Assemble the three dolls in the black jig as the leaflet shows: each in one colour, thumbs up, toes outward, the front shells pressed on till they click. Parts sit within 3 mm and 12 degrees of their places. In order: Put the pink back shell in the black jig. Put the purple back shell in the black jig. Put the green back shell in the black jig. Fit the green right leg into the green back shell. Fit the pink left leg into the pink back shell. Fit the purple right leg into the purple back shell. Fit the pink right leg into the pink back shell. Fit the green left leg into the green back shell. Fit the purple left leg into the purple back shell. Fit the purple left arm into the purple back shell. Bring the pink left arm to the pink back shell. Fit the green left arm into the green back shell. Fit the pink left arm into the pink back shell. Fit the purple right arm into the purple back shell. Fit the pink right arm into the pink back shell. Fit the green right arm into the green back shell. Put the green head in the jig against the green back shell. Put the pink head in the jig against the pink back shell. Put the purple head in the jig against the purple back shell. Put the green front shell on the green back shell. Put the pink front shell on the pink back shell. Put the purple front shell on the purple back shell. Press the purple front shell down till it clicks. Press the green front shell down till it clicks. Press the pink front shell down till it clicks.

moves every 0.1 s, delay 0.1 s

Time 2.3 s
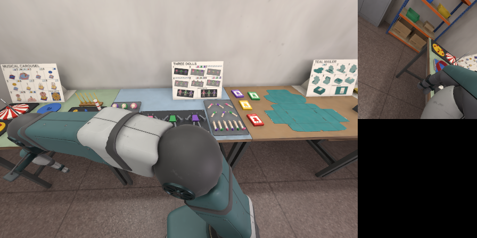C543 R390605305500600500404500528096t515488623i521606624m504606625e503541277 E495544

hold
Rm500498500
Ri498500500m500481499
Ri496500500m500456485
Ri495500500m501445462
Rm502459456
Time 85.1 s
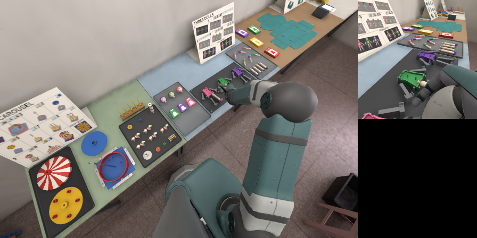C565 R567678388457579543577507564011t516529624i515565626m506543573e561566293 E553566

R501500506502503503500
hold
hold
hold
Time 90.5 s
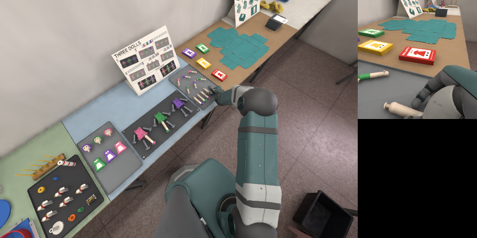C565 R555695395453579540572509569009t515530624i516564625m506544574e556581302 E553566

Rt500505500i500498501
hold
Rt500505500i500497500
Ri500496500
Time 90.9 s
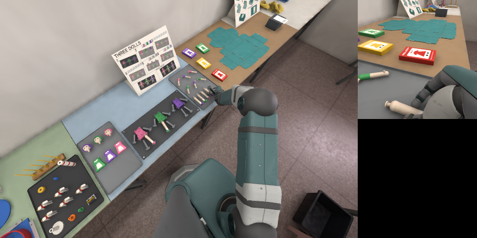C565 R555695395453579540572509569005t515534625i515563626m506544574e556581302 E553566

R500501499t500503499i500495499
Rt501505498i501494498m500500497
hold
Rt500508498i501493498m500500497
R500500500m500500497
Rm500500497
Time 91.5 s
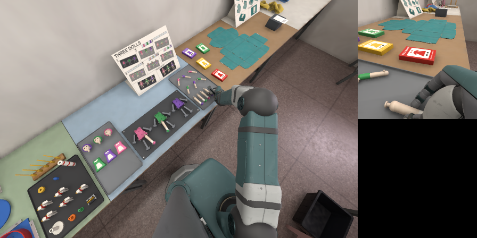C565 R555695395453579540572509569004t515534624i516561625m506544571e556582302 E553566

Rm500500497
Rm500500497
R500500500i501493498m500500497
R500496500
R500490500
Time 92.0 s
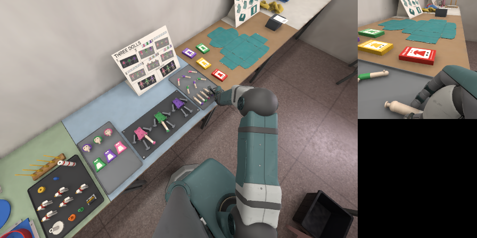C565 R555695395453579540572509569004t515534624i516561625m506544567e556581302 E553566

R501478502
R502467504
R507458512500502501500
R511457521499503502500
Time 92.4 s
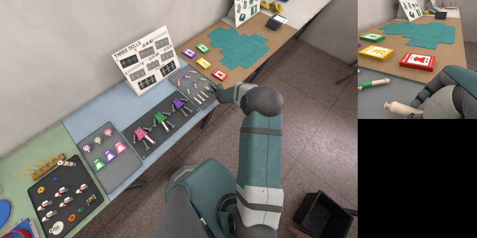C565 R555685396453579540573509568003t515534624i516561625m506544566e557574298 E553566

R512464523
R510476518499502501500
R507487510
R503495504
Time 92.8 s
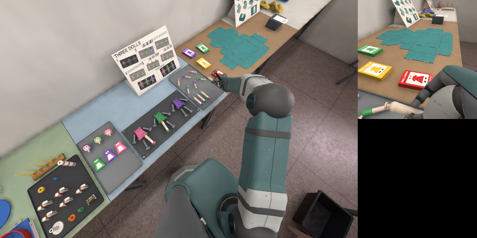C565 R560672404453578541575511565003t515534624i516561625m506544566e558571297 E553566

hold
R500500500
hold
Rt502508498m500500499 B494500499
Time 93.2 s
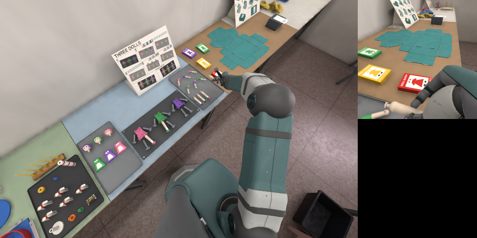C565 R560672405453578541575511565003t515534624i516561625m506544566e558571297 E553566

B485500498
B472500498
B461500497
B451500496
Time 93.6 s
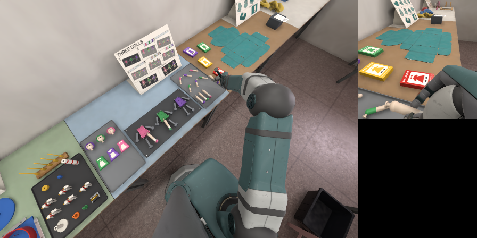C565 R560672405453578541575511565003t515534624i516561625m506544565e557571297 E553566

B444500495
B437500495
B432500494
B430500494
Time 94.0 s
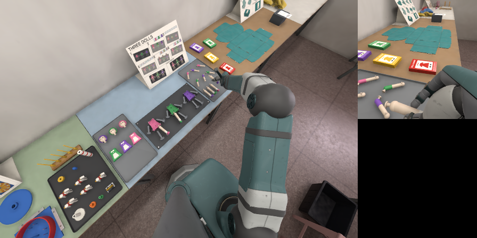C565 R560672405453578541575511565003t515534624i516561625m506544565e558571297 E553566

B429500493
B430501493
B435501494
B441500496
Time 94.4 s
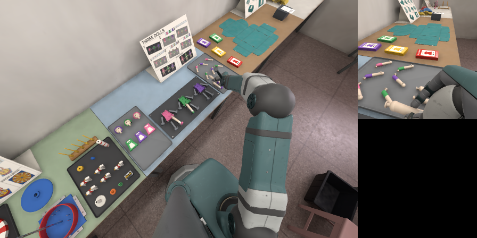C565 R560672405453578541575511565003t515534624i516561625m506544565e558571297 E553566

B449500498
B457500496
B468500497
B480500498
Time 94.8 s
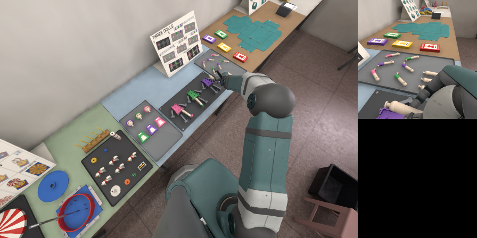C565 R560672405453578541575511565003t515534624i516561625m506544565e560571298 E553566

B491500499
hold
hold
hold
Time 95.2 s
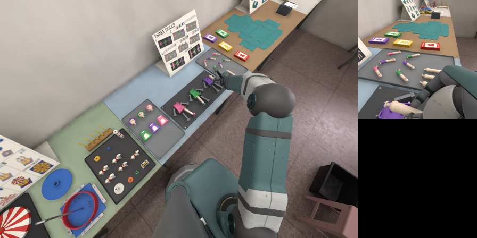C565 R560672405453578541575511565003t515534624i516561625m506544565e558571297 E553566

hold
R505505498499501501500
R510511496499502501500
R514518494498503501500
R514523493498504502500
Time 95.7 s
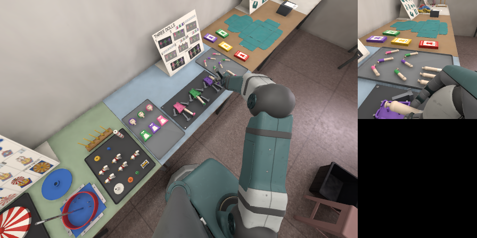C565 R562675404453578541576512564003t515534624i516561625m506544565e559573298 E553566

R510525495
R505523498
R502518499
R501512499
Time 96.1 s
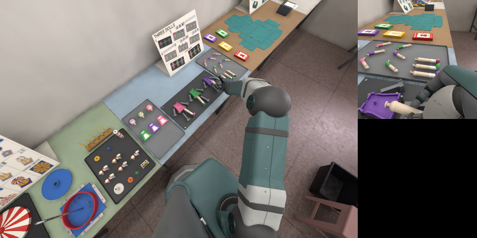C565 R565683403453578541578514561003t515534624i516561625m506544565e561577299 E553566

R501505500
hold
hold
hold
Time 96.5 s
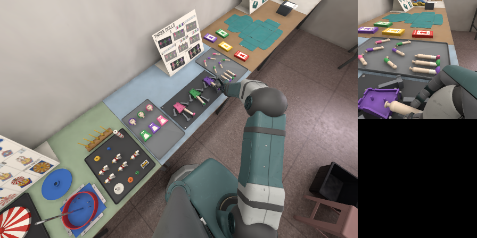C565 R566686403453578541578514561003t515534624i516561625m506544565e561580300 E553566

R500502499
R501503499
R501505499
R501506500
R500506500
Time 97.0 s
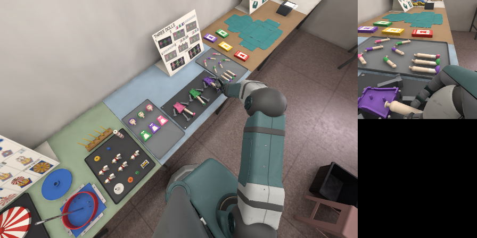C565 R566688402454578541578514561003t515534624i516561625m506544565e561581301 E553566

R500503500500501501500
R500501499
R500501499500500500500
hold
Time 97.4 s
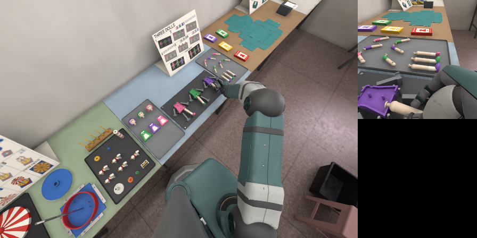C565 R566689402453578542578515560003t515534624i516561625m506544565e561582301 E553566

hold
Rt500506499i501495499
Rt500502500i500498500
Rt500499500i500501500
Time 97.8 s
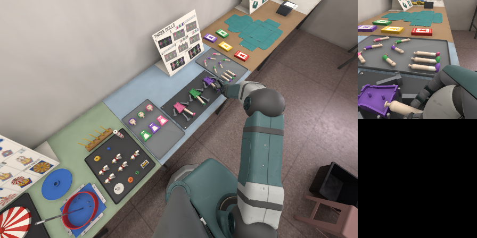C565 R566689402453578541578515561004t515534625i516561626m506544565e561582301 E553566

Rt500497500i499503500
Rt500495499i499505499
Ri500504500
Ri500502500m500500502
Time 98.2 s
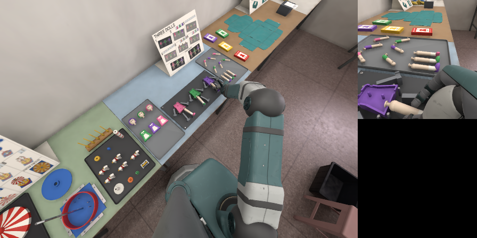C565 R566689402453578541578515561009t515530624i515565625m506544565e561582301 E553566

Rm500501504
R500499500m500500504
R500495500m500500504
R500489500
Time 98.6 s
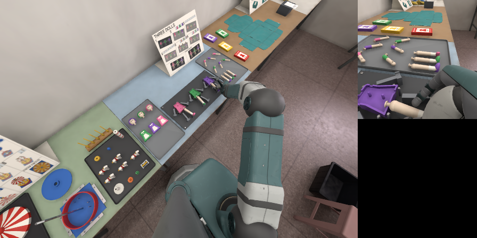C565 R566689402453578541578515561012t515529624i515566626m506544569e561581301 E553566

R499478498m500500502
R497471494m500500502
R490474481502498499500m500500502
R483484468504497498500m500500502
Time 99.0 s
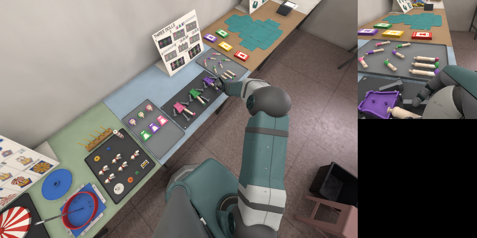C565 R565680401453578542578514561012t515528624i515566626m507544571e560572297 E553566

R481494465505497498500m500500502
R484499472504497499500
R490501484m500500502
hold
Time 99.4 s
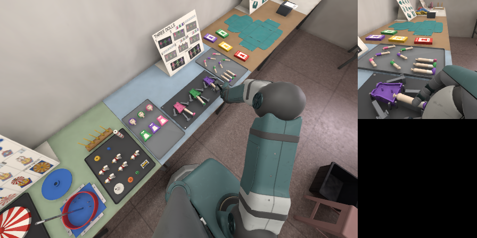C565 R559678388453576544576508565012t515528624i515566626m507544573e558565293 E553566

hold
hold
hold
hold
hold
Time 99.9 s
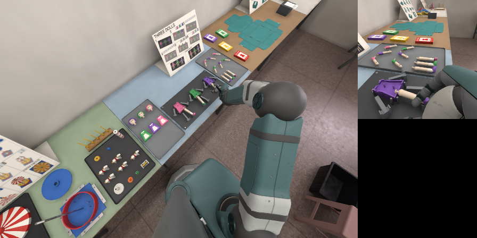C565 R558678388453576544575509565012t515528624i515566626m507544574e558565293 E553566

R499500500
hold
R500500500
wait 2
B502500500
B510500500
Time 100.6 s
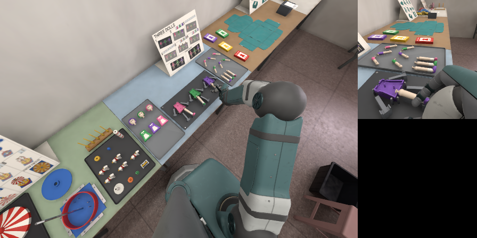C565 R558678388453576544575509565012t515528624i515566626m507544574e558565293 E553566

B522500500
B535500500
B546500500
B555500500
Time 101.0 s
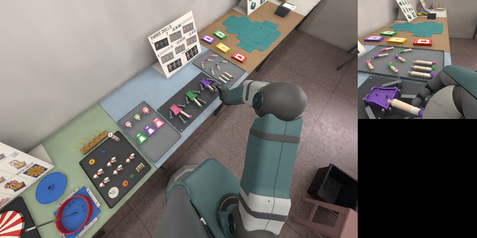C565 R558678388453576544575509565012t515528624i515566626m507544574e558565293 E553566

B562500500
B567500500
B570500500
B570500500
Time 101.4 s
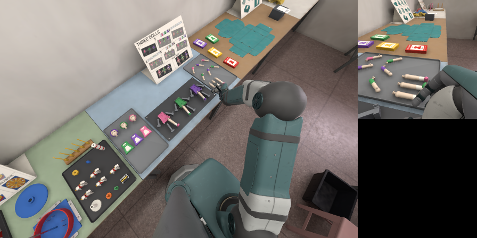C565 R558678388453576544575509565012t515528624i515566626m507544574e558565293 E553566

B568500500
B564500500
B558500500
B549500500
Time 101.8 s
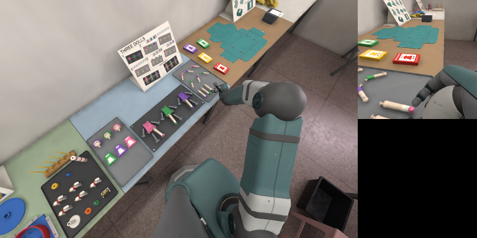C565 R558678388453576544575509565012t515528624i515566626m507544574e557565293 E553566

B539500500
B527500500
B515500500
hold
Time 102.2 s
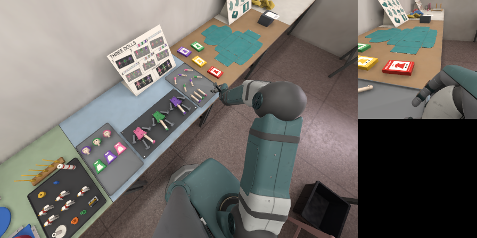C565 R558678387453576544575509565012t515528624i515566626m507544574e557565293 E553566

hold
hold
hold
hold
